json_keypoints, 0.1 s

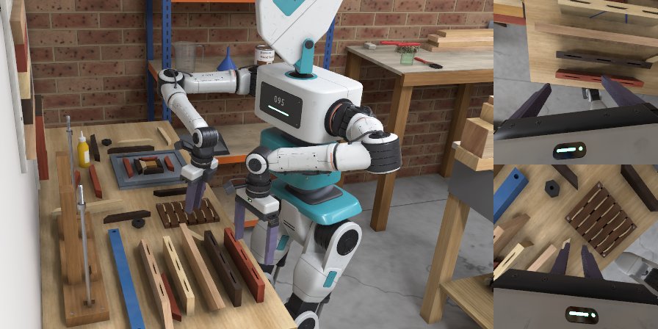R 394 -92 93, 6 -17 -98, -93 -36 1, 29. L 400 250 138, 0 0 -100, 0 -100 0, 128. Base. Camera 1167 1235 957, -54 -73 -42, -82 57 6
{"right": {"points": [386.8, -72.0, 211.3, 416.6, -83.4, 93.0, 370.5, -101.4, 93.5]}, "left": {"points": [399.8, 249.5, 258.4, 400.1, 175.6, 138.3, 399.9, 323.6, 138.4]}, "base": [0.0, 0.0, 0.000]}

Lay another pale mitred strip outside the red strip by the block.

{"right": {"points": [398.1, -19.0, 205.3, 427.3, -33.4, 87.2, 379.5, -46.0, 87.3]}, "left": {"points": [399.7, 249.8, 258.0, 399.9, 175.8, 138.1, 399.7, 323.8, 138.0]}, "base": [0.0, 0.1, 0.000]}
